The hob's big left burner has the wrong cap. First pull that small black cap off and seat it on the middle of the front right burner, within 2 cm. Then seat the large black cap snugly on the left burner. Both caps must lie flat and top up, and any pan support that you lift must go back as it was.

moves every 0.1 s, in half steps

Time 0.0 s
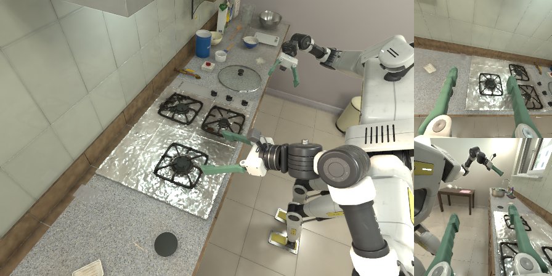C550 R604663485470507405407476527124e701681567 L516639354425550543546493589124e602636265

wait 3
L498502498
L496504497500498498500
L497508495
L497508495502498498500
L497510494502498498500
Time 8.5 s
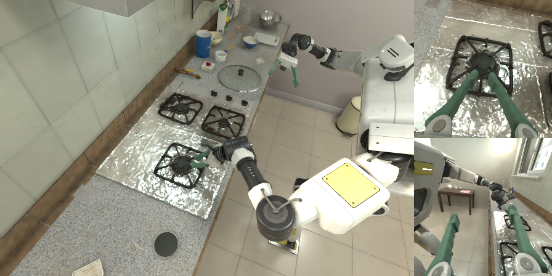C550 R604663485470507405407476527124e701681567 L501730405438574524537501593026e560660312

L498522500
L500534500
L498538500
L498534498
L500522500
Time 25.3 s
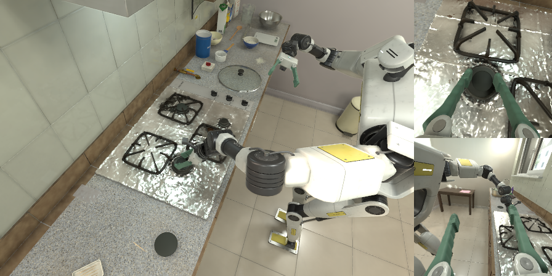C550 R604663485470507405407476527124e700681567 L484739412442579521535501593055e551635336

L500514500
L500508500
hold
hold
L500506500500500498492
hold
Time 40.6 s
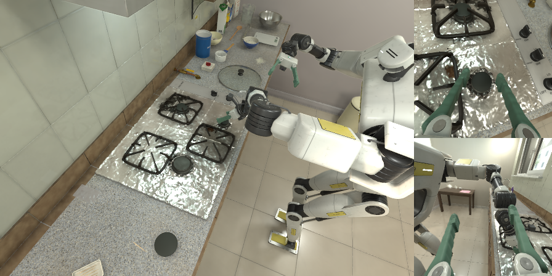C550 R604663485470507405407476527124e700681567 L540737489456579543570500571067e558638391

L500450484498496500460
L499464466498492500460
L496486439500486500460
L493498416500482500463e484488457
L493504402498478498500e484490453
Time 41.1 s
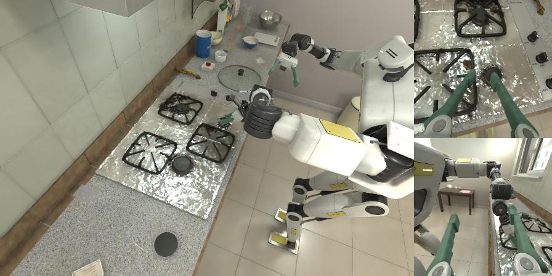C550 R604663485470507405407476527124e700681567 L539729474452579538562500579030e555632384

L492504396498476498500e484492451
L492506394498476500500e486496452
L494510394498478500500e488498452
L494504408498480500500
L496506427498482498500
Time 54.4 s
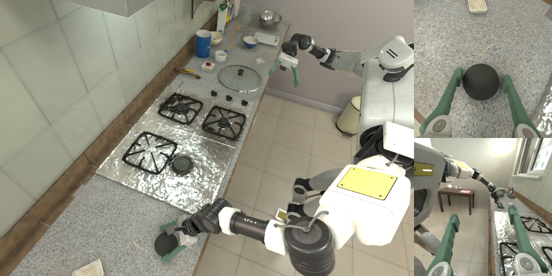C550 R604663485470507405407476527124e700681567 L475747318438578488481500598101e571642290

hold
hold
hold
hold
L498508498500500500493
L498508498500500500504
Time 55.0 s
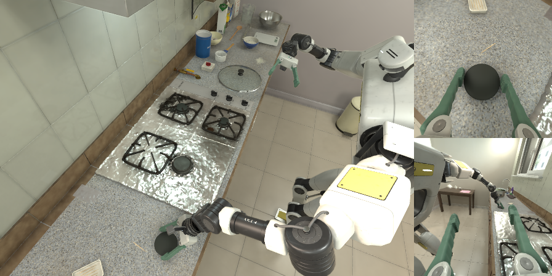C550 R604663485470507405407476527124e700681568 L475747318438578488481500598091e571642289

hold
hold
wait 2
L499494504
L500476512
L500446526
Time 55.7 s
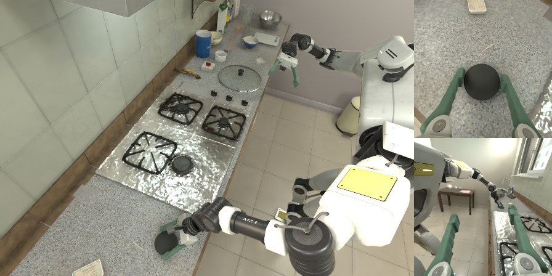C550 R604663485470507405407476527124e700681568 L475746319438578488481500598091e572642289

L503426539500502500500
L506430557500506500500
L508448574500510500500e485474518
L507474594498514500500e473482533
L508490608500518500500e471492538
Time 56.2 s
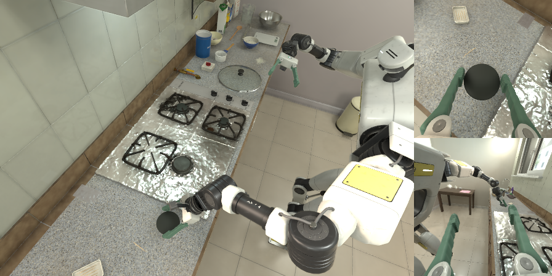C550 R604663485470507405407476527124e700681568 L476731333437577492486500599091e569636292

L511500614500522500500e470498542
L513498615500522500500e470498544
L515500615500522498500e469500548
L513500615500522498500e468498554
L510498616502524500500e470494556
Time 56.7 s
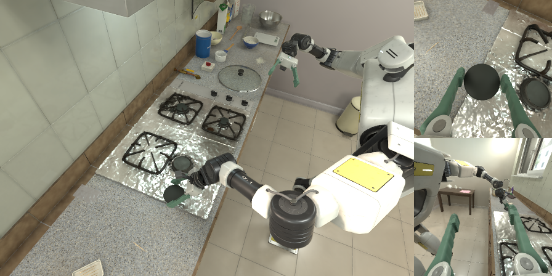C550 R604663485470507405407476527124e700681567 L479731367438578505508500600091e561635305

L513498615502524500500e474498555
L513496615500522500500e474502559
L513498615500522500500e475502563
L513506609500522500500e477504564
L510498604502520500500e482502558
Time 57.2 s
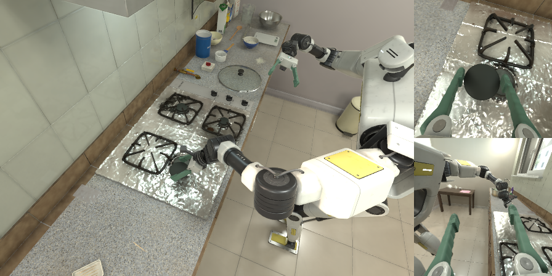C550 R604663485470507405407476527124e700681567 L482731395439578516527500596091e554635322

L511516580500514500500e485510554
L506520557502508500500
L504522531
L502514514
hold
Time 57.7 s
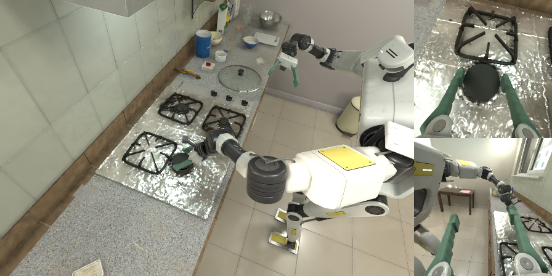C550 R604663485470507405407476527124e700681567 L484735412442578522535500594091e551638332

hold
hold
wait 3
L500498498
hold
hold
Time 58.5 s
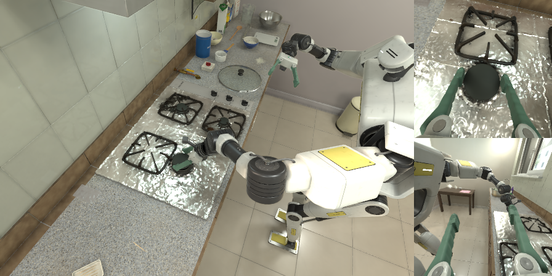C550 R604663485470507405407476527124e700681567 L484736412441578523535499594091e551638331

hold
L500508500
L500516500
L502520500
L502518500
L502516500
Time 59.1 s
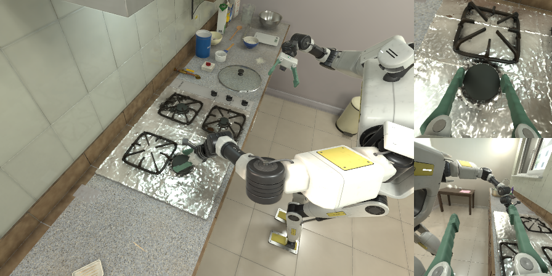C550 R604663485470507405407476527124e700681567 L484739412441578522535499594091e551641332

L500512500
hold
L500508498500500500500
hold
hold
L500500500
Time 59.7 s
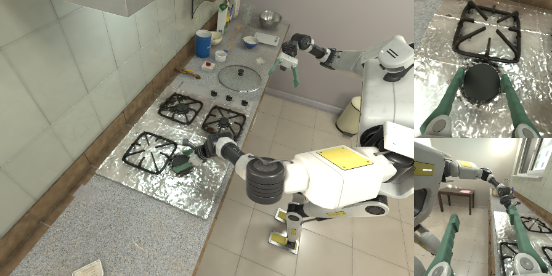C550 R604663485470507405407476527124e700681567 L484740412441578522535500594091e551641333

hold
hold
hold
L498500500500500500514
hold
hold
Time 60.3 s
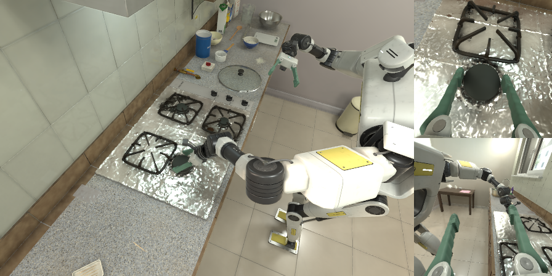C550 R604663485470507405407476527124e700681567 L484740412441578522535500594101e551641333

hold
hold
L502492498
L502480498
L498460500
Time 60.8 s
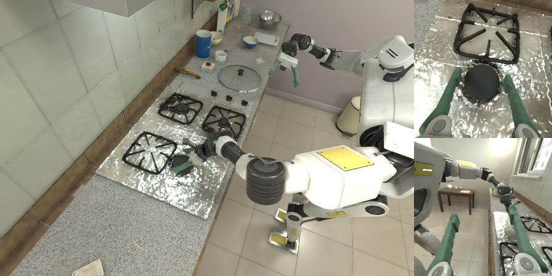C550 R604663485470507405407476527124e700681567 L484738412441578522535500594106e551640332

L494444503500500500460
L476452511500500502460
L457474518500502502460
L431494529502502502500
L412504537501502504460e492512561
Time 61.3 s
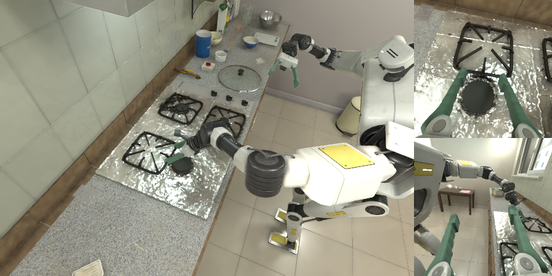C550 R604663485470507405407476527124e700681567 L475729416440577523536500593081e550637336

L419508535501502506460e493514564
L435504530501502506460
L459504519501502504474
L479500509
L492500503
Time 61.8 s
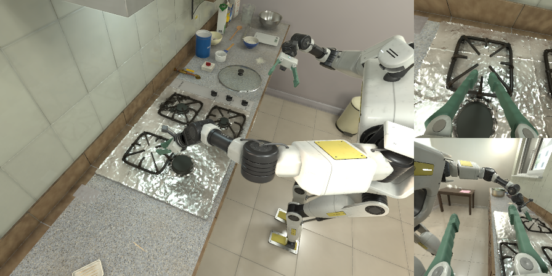C550 R604663485470507405407476527124e700681567 L460730422438575525538500593027e549640348

hold
hold
L500500500
hold
L500508500
L500518502
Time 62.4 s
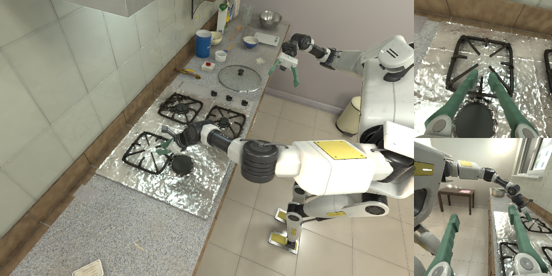C550 R604663485470507405407476527124e700681567 L460732422438574525538500593026e549641349

L500530502
L498538502
L500534500
L500524500
L500510500
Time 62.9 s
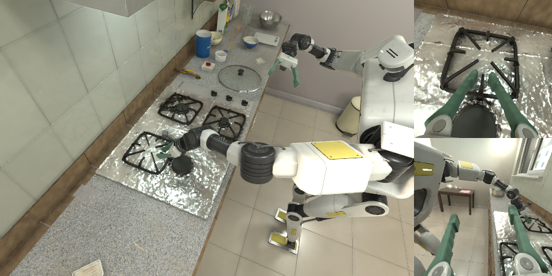C550 R604663485470507405407476527124e700681567 L459739423438574525538500593027e550646351

hold
L500500500500498500500
L500500500500498500474
hold
hold
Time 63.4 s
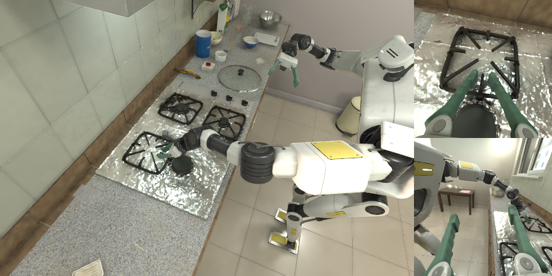C550 R604663485470507405407476527124e700681567 L460739423438574525537500593022e550646351

hold
hold
L500500500
hold
hold
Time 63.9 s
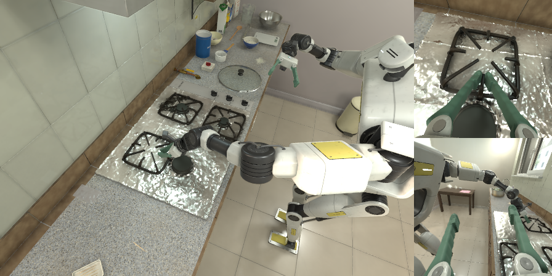C550 R604663485470507405407476527124e700681567 L459740423438574524537500593006e550647351

hold
hold
L496486501
L494472503
L500460500
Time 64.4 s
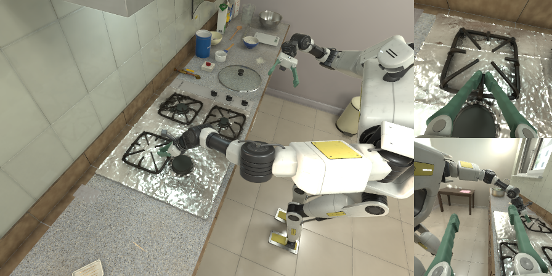C550 R603663485470507405407476527124e700681567 L459737423439575524537500593006e550645351

L517458496
L547468482
L572482471e503476430
L586492463e506480424
L592498462e510486425
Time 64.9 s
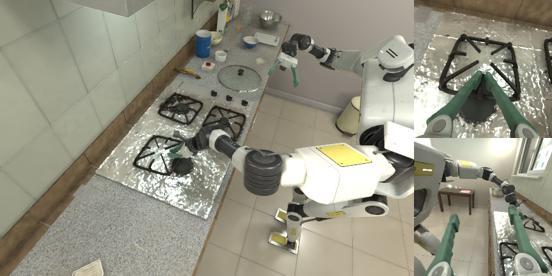C550 R604663485470507405407476527124e700681567 L475732416438575524537500593006e550639338

L594498460502500502500e514494429
L594498462e515494437
L579506468e512500453
L564516474e511508467
L551526481e507512477
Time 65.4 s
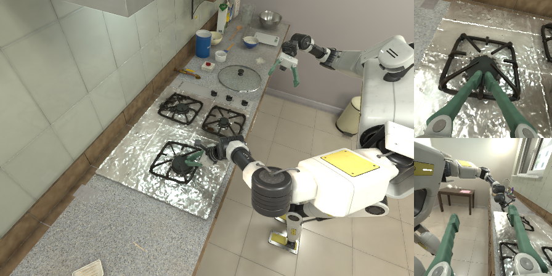C550 R604663485470507405407476527124e700681567 L495734408436573525536500593006e553639323

L545532484e504512482
L534530486
L522518489
L513508496
hold
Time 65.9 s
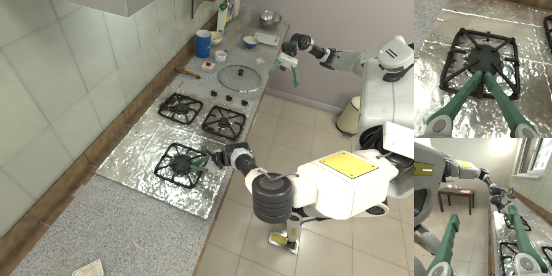C550 R604663485470507405407476527124e700681567 L501739405436573525536500593006e554642320

hold
hold
L502496500500500500500
hold
hold
L500496500
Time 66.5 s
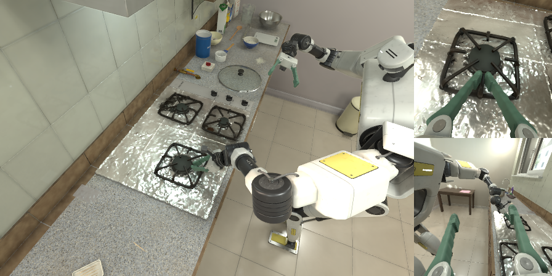C550 R604663485470507405407476527124e700681567 L501739405436573525536500593006e554642320

L502496500
hold
hold
hold
L500500500500500500520
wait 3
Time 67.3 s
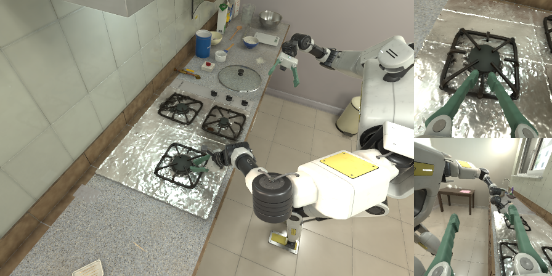C550 R604663485470507405407476527124e700681567 L501739406436573525536500593026e554642320

L500500498
L500488498499500496500
L502470498
L506442499
L517422494500502500534
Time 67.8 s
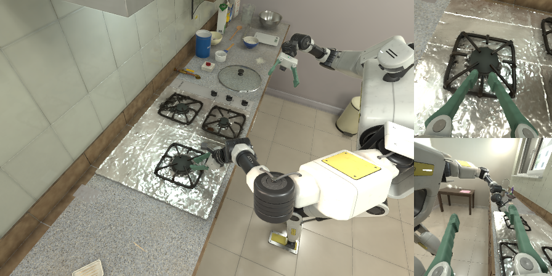C550 R604663485470507405407476527124e700681567 L501735405437574524536500593026e555638319

L532410486e511448475
L545416480
L543432482498498500500
L532452488
L519472494
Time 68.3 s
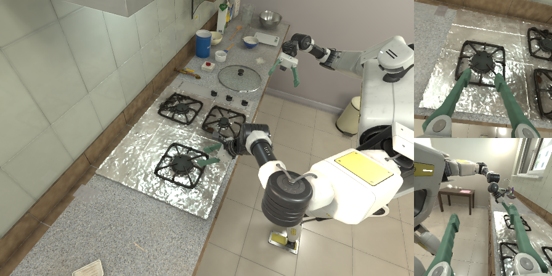C550 R604663485470507405407476527124e700682568 L511713401437574525537500593060e558627313

L509488495
L502496498
hold
hold
hold
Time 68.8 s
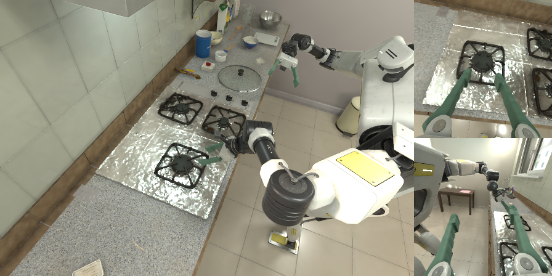C550 R604663485470507405407476527124e700682568 L512711401437574524537500593060e558626313

L500500500
hold
hold
hold
hold
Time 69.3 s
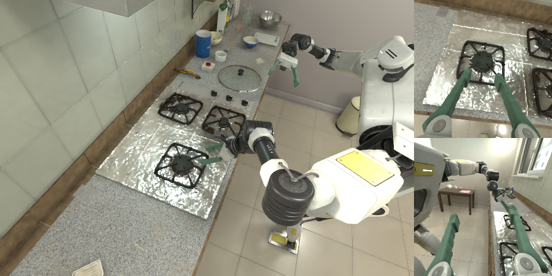C550 R604663485470507405407476527124e700682568 L512711401437574524537500593060e558626313

done
